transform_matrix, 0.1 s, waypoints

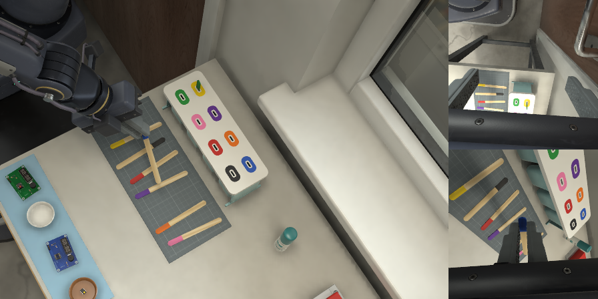R 437 184 130, 34 44 -83, 35 76 55, 9. L 203 305 299, 0 0 -100, 0 100 0, 110. Camera 830 -32 1171, -25 29 -92, 53 84 12
right matrix: -0.875 0.348 0.337 0.437 0.473 0.761 0.444 0.184 -0.102 0.548 -0.830 0.130; gripper: 0.009
left matrix: -1.000 0.001 -0.001 0.203 0.001 1.000 -0.002 0.305 0.001 -0.002 -1.000 0.299; gripper: 0.110

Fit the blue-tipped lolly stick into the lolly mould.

right matrix: -0.708 0.669 0.223 0.485 0.630 0.457 0.628 0.218 0.319 0.586 -0.745 0.163; gripper: 0.000
left matrix: -1.000 0.001 -0.001 0.203 0.001 1.000 -0.001 0.305 0.001 -0.001 -1.000 0.299
